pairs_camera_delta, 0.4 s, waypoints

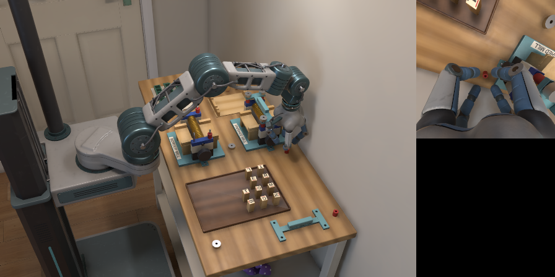R 268 4 1572, 2 69 73, 7 -73 68, 40, tips 0 -29 157, 29 0 157, 0 29 158, -30 0 158. Base. Camera 1141, 0 -74 -68

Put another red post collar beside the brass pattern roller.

position x=+0 y=+39 z=+37 rotation rx=+0.0 ry=+0.0 rz=-0.1 grip=-1 thumb thumb_x=+0 thumb_y=+0 thumb_z=+0 index index_x=+0 index_y=+0 index_z=+0 middle middle_x=+0 middle_y=+0 middle_z=+0 ring ring_x=+0 ring_y=+0 ring_z=+0 | base forward=+0 left=+0 turn_left=+0.0
